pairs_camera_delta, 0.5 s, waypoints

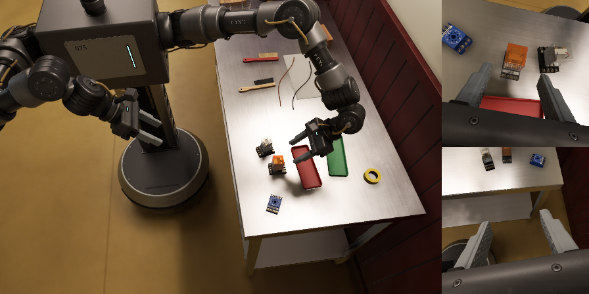R -177 -41 866, 70 38 61, 17 74 -65, 62. L 242 14 1027, -59 46 66, -7 -85 52, 60. Camera 1866, -4 -52 -85

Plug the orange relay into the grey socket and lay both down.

R: position x=+0 y=+0 z=+0 | L: position x=+3 y=-5 z=-6 rotation rx=+0.2 ry=-0.2 rz=+0.2
